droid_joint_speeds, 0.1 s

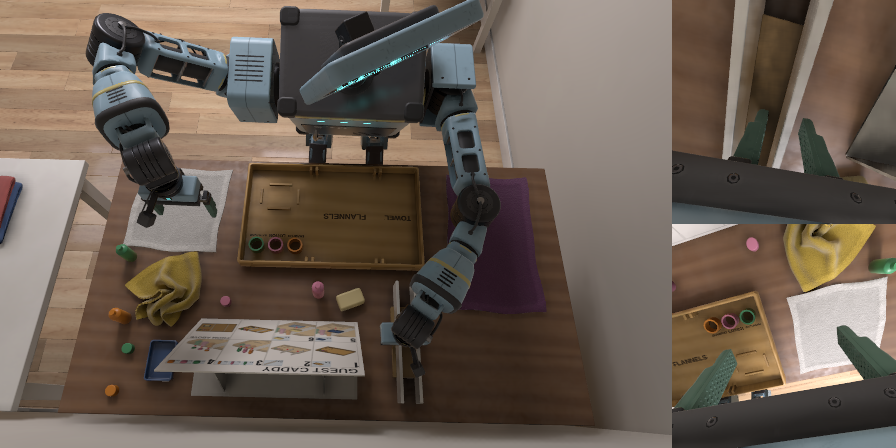R joints 11 131 32 103 129 -88 31, 445 -358 292, 0 0 -100, 0 -100 0, 110. L joints 118 13 -94 47 92 -86 37, 671 152 42, -1 0 -100, 5 -100 0, 35. Torso joints 371. Base. Camera 831 -15 1157, -39 -1 -92, -4 100 1

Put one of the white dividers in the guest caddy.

[0.00, 0.00, 0.00, 0.00, 0.00, 0.00, 0.00, 0.00, 0.00, 0.00, 0.00, 0.00, 0.00, 0.00, 0.00, 1.00, 0.000, 0.000, 0.000, 0.00]
